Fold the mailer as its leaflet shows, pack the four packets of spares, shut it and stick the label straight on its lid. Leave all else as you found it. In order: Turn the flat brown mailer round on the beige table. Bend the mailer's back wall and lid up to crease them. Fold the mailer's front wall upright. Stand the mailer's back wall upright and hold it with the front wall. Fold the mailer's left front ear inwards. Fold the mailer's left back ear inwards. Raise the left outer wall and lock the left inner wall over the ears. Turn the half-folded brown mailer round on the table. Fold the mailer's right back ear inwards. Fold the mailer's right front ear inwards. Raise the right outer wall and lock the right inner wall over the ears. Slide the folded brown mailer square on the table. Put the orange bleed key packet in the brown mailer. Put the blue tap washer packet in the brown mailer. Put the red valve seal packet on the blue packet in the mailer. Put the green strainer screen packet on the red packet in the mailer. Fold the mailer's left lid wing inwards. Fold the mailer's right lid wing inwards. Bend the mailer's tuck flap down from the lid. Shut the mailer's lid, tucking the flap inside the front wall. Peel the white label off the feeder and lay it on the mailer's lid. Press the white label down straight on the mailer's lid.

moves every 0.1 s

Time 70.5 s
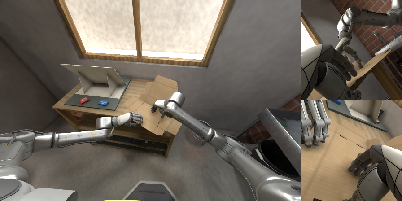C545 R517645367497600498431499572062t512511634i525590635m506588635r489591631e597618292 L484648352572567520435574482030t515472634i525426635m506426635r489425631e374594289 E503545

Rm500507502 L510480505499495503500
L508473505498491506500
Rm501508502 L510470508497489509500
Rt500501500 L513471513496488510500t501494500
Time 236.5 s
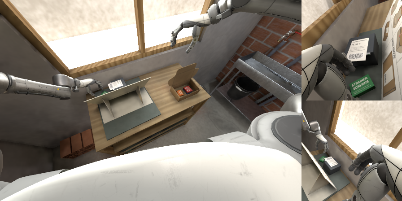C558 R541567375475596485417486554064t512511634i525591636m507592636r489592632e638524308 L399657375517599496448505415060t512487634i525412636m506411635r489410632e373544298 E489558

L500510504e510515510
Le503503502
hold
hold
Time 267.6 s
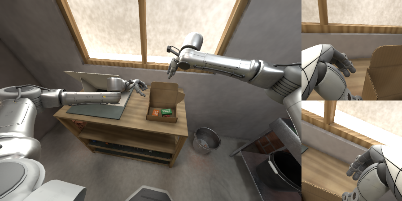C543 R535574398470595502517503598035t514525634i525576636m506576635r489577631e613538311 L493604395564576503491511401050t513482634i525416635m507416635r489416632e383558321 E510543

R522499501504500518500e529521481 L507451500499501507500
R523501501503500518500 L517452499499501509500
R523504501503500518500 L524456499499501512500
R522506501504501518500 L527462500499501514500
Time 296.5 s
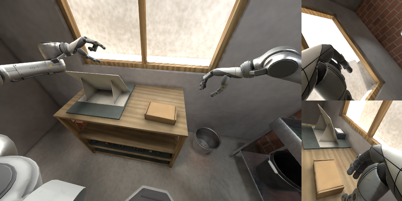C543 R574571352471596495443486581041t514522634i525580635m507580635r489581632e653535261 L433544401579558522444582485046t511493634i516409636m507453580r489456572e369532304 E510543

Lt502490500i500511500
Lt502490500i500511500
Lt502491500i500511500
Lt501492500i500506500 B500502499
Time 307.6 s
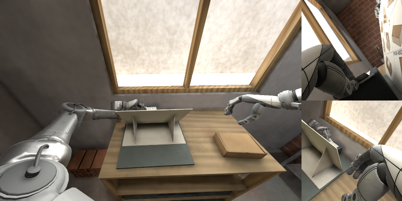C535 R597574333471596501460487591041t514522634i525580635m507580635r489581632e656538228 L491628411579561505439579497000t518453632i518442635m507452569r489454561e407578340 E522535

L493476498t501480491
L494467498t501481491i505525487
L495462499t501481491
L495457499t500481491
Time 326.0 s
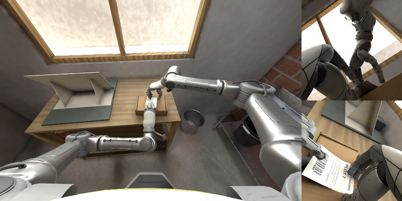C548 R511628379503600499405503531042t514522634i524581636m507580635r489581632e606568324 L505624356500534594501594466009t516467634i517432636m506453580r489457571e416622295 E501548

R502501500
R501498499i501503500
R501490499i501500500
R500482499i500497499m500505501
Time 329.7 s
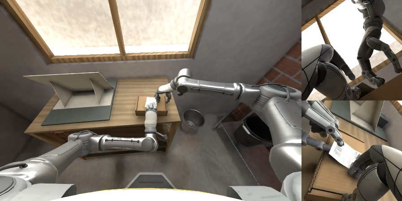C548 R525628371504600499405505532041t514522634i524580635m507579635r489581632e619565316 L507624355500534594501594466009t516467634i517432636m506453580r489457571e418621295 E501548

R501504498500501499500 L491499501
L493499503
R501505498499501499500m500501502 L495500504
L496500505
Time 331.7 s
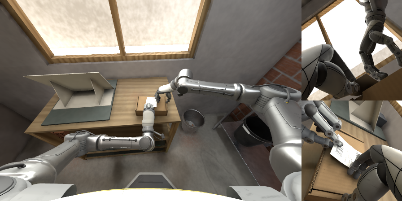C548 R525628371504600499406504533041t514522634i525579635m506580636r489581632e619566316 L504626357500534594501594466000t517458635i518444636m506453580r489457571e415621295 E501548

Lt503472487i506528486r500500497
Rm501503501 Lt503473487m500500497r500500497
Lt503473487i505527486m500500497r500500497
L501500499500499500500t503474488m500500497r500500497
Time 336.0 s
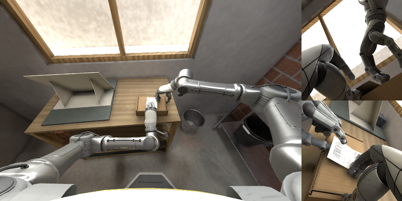C548 R525628371504600499406504533041t514522634i525580636m507580635r489581632e619566316 L505624357494534594503594467014t515472635i516431636m507453580r489457571e420623294 E501548

Lt500499499
Ri499499500m500510503 Lt500499499
Lt500498499
hold
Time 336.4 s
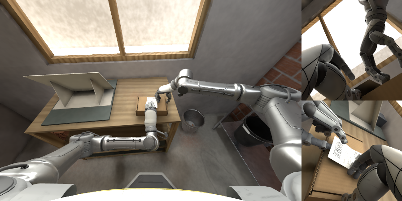C548 R525628371504600499406504533041t514522634i525579636m507580635r489581632e619566315 L505624357493533594503594467012t515470634i516431636m507453580r489457571e420623294 E501548

Lt500498500
R500505499
hold
R500504499 Lt500499500
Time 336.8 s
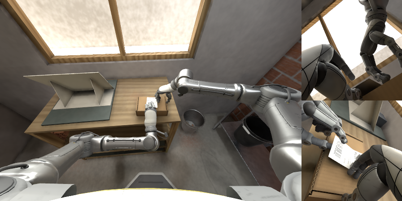C548 R525628371504600499406504533041t514522634i525579636m507580635r489581632e619566316 L505624357493534594503594467011t515469634i516431636m507453580r489457571e420623294 E501548

R500499499 Lt500499500
R499493499
R498488499 Lt500499500
R495485500500498500500m500500499 Lt500499500
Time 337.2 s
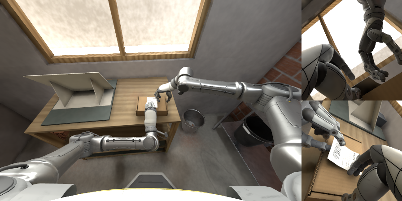C548 R525625370505600498406505533046t514522634i524579636m507589638r489581632e620564315 L505624357493534594503594466010t516468634i516431636m507453580r489457571e420623294 E501548

R484489503500493501500m500493498
R472494507500487502500m500492498
R465498510500483502500m500494499
R463500510501482502500m500497499
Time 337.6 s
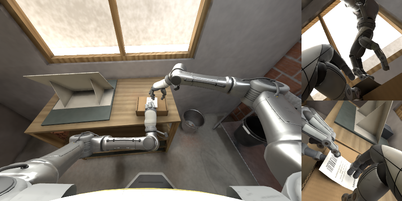C548 R516623373502600499402503517042t514522634i524579636m507581636r489581632e611563322 L505624357493534594503594466009t516467634i516431636m507453580r489457571e420623294 E501548

R468502508501484502500
R477504505501488502500
R488506503
R496509500
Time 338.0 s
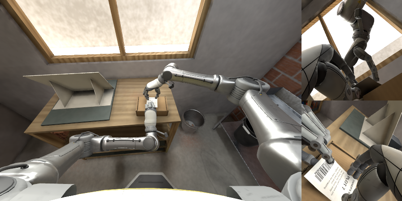C548 R506625376500600500400500500041t514522634i524579636m507580635r489581632e601565326 L505624357493534594503594466009t516467634i516431636m507453580r489457571e420623294 E501548

R500510499500500500500
R501508499
R500506499
R500505499
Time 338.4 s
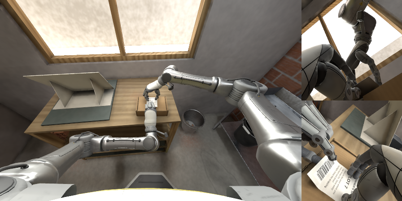C548 R506628376500600500400500500041t514522634i524579635m507579635r489581632e600568326 L505624357493534594503594467009t516467634i516431636m507453580r489457571e420623294 E501548

L500500497
Ri501501500 L500500495
Rt500500501 L500500490e500501499
Ri501502500m499501501 L499499486
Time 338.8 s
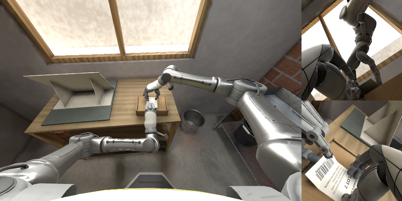C548 R506628377500600500400500500041t514522634i525579635m507579635r489581632e600568327 L505624354493534594503594467009t516467634i516431636m507453580r489457571e420623293 E501548

Ri500502500 L499499483
Ri500501500 L499500484
Ri500499500m500502501 L500500490
R501505499
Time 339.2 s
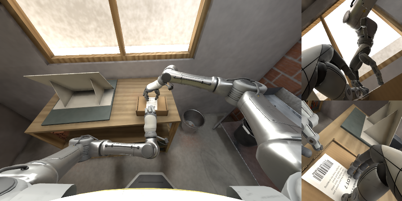C548 R506628377500600500400500500041t514522634i525580635m506579635r489581632e600568327 L505624349493534594503594467009t516467634i516431636m507453580r489457571e419625291 E501548

hold
Rt500499500
hold
Le501511482
Le502523461
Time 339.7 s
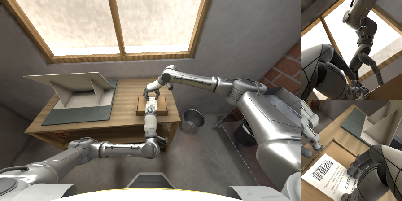C548 R506628377500600500400500500041t514522634i525579635m506579635r489581632e600568327 L505624349493534594503594466009t516467634i516431636m507453580r489457571e419627288 E501548

Ri499500500m500503501 Le506528449
L500499499e510526447
Rm500503502 Le514522446
Ri500501500 Le518519446
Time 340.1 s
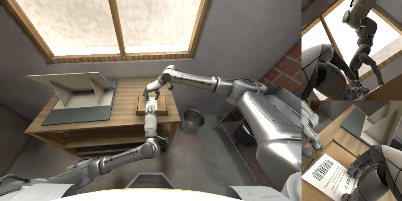C548 R506628377500600500400500500041t514522634i524579635m506579635r489581632e600568327 L505624349493534594503594466009t516467634i516431636m507453580r489457571e423637267 E501548

Le522517447
Le527514447
Rt500499500 L499499498e529510449
Ri500499500m501504502 L497494486e517505458
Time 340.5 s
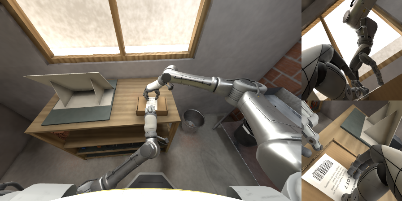C548 R506628377500600501400500500041t514522634i525580635m506579635r489581632e600568327 L505624349493534594503594466009t516467634i516431636m507453580r489457571e433643245 E501548

R501504499 L494487473500501500500
R500499499e500496501 L482482474500504500500
R500492498t500498500 L469479483500508500500
R499488495t500499500 L458478491501511500500
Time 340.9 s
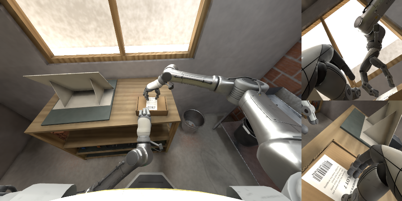C548 R506626376500600500400500500044t514521634i525579635m507582637r489581632e600566327 L496616340500535594500594465009t516467634i516431636m507453580r489457571e425642235 E501548

R499487490t500501500m499499499 L454477493501512499500
R500492487t500501500m499498498 L462481495501509499500
R501496487m500498498 L474486497500507500500e472487487
R502499488 L485491499499506501500e522503449
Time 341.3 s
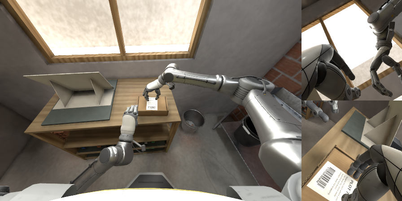C548 R506624372500600500400500500042t514522634i525579635m507580635r489581632e604564326 L483610338513535593496594465009t516467634i516431636m507453580r489457571e404635233 E501548

R501499488m500499500 L483491497500505500500e557510424
R501500487 L475488495501505500500e543504441
R501502488 L465484495502507500500e498493474
R499505491 L460481497502509499500e463485496
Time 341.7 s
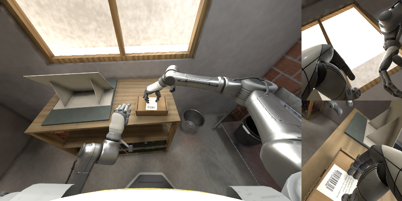C548 R506624368500600500400500500042t514522634i525579635m506580635r489581632e605565325 L472604337521535591492594466009t516467634i516431636m507453580r489457571e415636212 E501548

R498509494 L470486498501507499500e464487502
R499510497 L487493499
R501510498
R502508499
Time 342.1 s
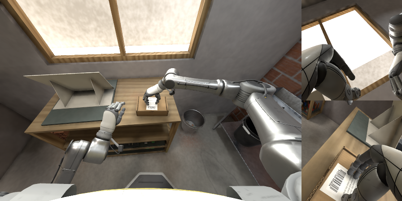C548 R506628366500600500400500500042t514522634i525579635m506579635r489581632e606567324 L467601337525534591491594467009t516467634i516431636m507453580r489457571e405632212 E501548

R501505499
R501502499 L500500499
R501497499
R501491499
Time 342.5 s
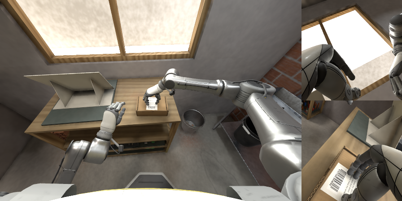C548 R506628366500600500400500500042t514522634i525579635m506580635r489581632e606567324 L467602337525534591491594467009t516467634i516431636m507453580r489457571e406632212 E501548

R501486496
R500486490
R500491483
R500496479
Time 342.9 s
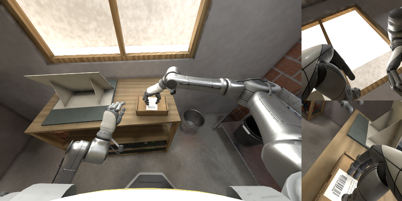C548 R506623362500600500400500500042t514522634i525579635m506580635r489581632e608565324 L467602337525534591491594467009t516467634i516431636m507453580r489457571e406632212 E501548

R501502482
R500506488
R500508493
R500510497
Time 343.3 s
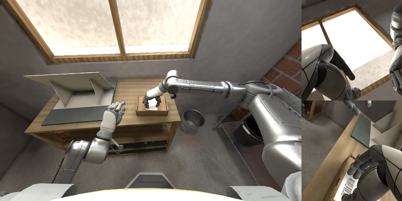C548 R506626358500600500400500500042t514522634i525579635m506580635r489581632e610567322 L467602337525534591491594467009t516467634i516431636m507453580r489457571e406632212 E501548

R500510499
R500509499
hold
hold
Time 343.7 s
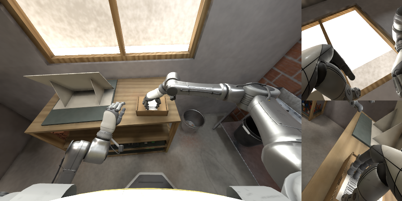C548 R506629358500600500400500500041t514522634i525579635m506579635r489581632e609569322 L467602337525534591491594467009t516467634i516431636m507453580r489457571e406632212 E501548

R501496499
R501488499m500501501
R500475499e501483504
R501466499
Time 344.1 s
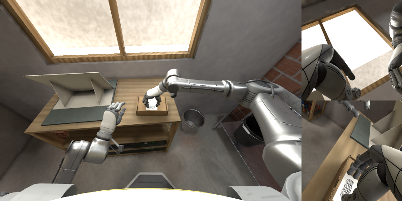C548 R506622358500600500400500500042t514522634i525579635m506580636r489581632e610566322 L467602337525534591491594467009t516467634i516431636m507453580r489457571e406632212 E501548

R505466498500503501500
R511471498500507503500
R520478498500512505500
R527485498499516506500
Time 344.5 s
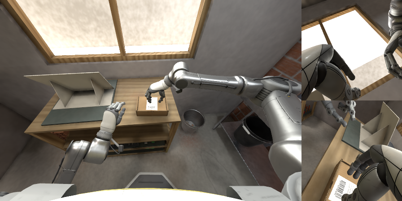C548 R511612357496600501400496509042t514522634i525579635m506580636r489581632e617560319 L467602337525534591491594467009t516467634i516431636m507453580r489457571e406632212 E501548

R529491497499518507500
R529493496500519507500
R528493496500518507500
R528493496500518507500
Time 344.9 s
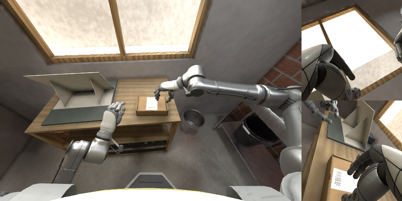C548 R523608356486599503408486538042t514522634i525579635m506580636r489581632e630561307 L467602337525534591491594467009t516467634i516431636m507453580r489457571e406632212 E501548

R528494497500518507500
R528494496500518507500
R528494496500517507500
R528493496500518507500
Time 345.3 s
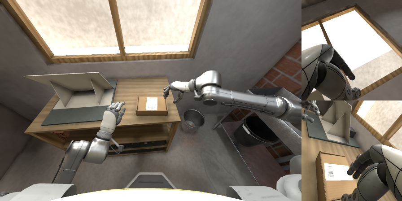C548 R535606355477597507423477559042t514522634i525579635m506580636r489581632e641565294 L467602337525534591491594467009t516467634i516431636m507453580r489457571e406632212 E501548

R528494496499518507500
R527494496499518506500
R527494496500518506500
R526494496500517506500
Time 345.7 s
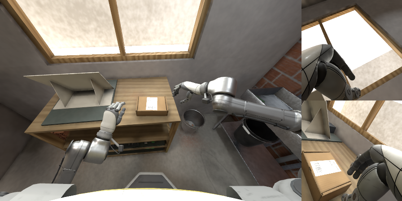C548 R546603354470594514443471577042t514522634i525579635m506580636r489581632e648568280 L467602337525534591491594467009t516467634i516431636m507453580r489457571e405632212 E501548

R517496497500511504500
R506498498
hold
R499500500500500500500
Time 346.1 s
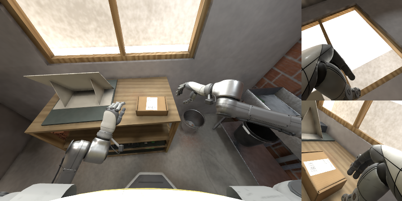C548 R549602354469594516449470581042t514522634i525579635m506580636r489581632e649569275 L467602337525534591491594467009t516467634i516431636m507453580r489457571e406632212 E501548

hold
hold
hold
hold
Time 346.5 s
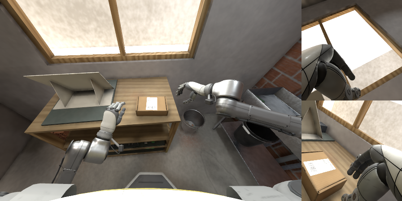C548 R549602354469594516450470581042t514522634i525579635m506580636r489581632e649570275 L467602337525534591491594467009t516467634i516431636m507453580r489457571e406632212 E501548

R499499499
hold
hold
hold
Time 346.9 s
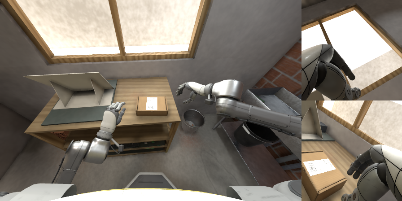C548 R549602354469594516450470581042t514522634i525579635m506580636r489581632e649570275 L467602337525534591491594467009t516467634i516431636m507453580r489457571e406632212 E501548

done
